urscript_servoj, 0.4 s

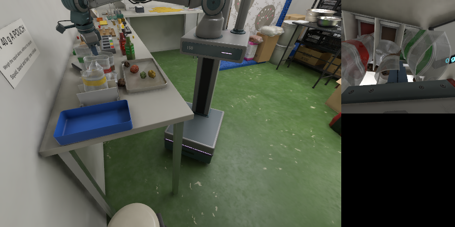R joints 76 83 84 76 94 -93 31, 509 -415 952, -13 -8 -99, -51 -85 14, 0. Torso joints 597. Base. Camera 1029 191 1236, -69 -30 -66, -40 92 0
servoj([1.3244, 1.4425, 1.4648, 1.3276, 1.6394, -1.6297, 0.5339])
rq_move(254)
set_torso([0.597])
set_base([0.000, 0.000, 0.0000])

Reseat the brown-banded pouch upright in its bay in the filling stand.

rq_move(255)
set_base([0.000, 0.000, -0.0002])
